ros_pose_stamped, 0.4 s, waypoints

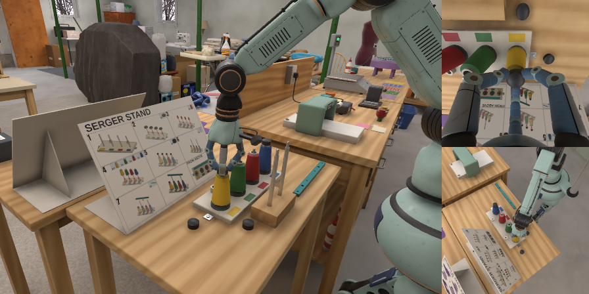R 440 269 141, 4 -3 -100, 44 90 -1, 25, tips 0 -20 145, 17 10 145, -18 11 145. Camera 38 811 505, 55 -73 -41, -78 -62 5
pose: {position: {x: 0.4402, y: 0.2692, z: 0.1405}, orientation: {x: 0.227, y: 0.974, z: -0.009, w: 0.021}}
gripper: {position: 0.0247}
thumb: {thumb_x: 0.0000, thumb_y: -0.0196, thumb_z: 0.1449}
index: {index_x: 0.0175, index_y: 0.0099, index_z: 0.1447}
middle: {middle_x: -0.0184, middle_y: 0.0106, middle_z: 0.1450}

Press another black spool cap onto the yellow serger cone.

pose: {position: {x: 0.4403, y: 0.2693, z: 0.1433}, orientation: {x: 0.228, y: 0.973, z: -0.011, w: 0.020}}
gripper: {position: 0.0110}
thumb: {thumb_x: 0.0000, thumb_y: -0.0149, thumb_z: 0.1431}
index: {index_x: 0.0107, index_y: 0.0065, index_z: 0.1421}
middle: {middle_x: -0.0116, middle_y: 0.0070, middle_z: 0.1422}
